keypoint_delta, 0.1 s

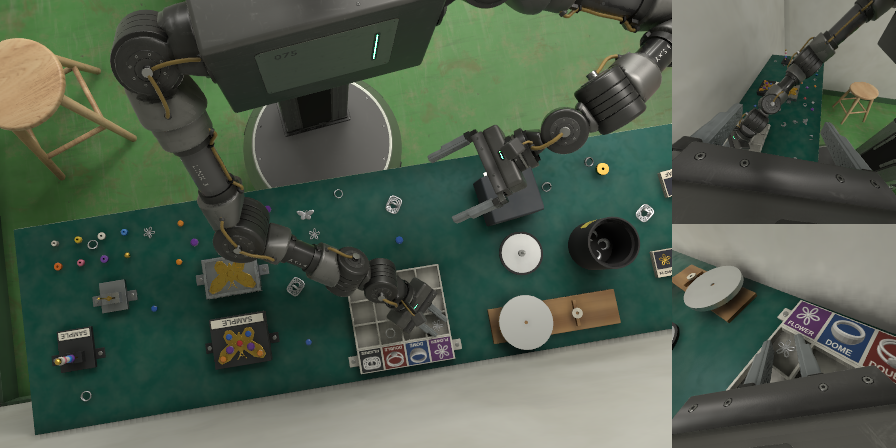R 230 1332 -90, 66 58 -48, -58 0 -81, 30. L 195 989 171, -82 44 -37, -30 22 93, 110. Base. Camera 1354, 0 99 11, 100 0 0

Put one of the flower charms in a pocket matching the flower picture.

R500495500507500509494500491 L500500499 B500500500
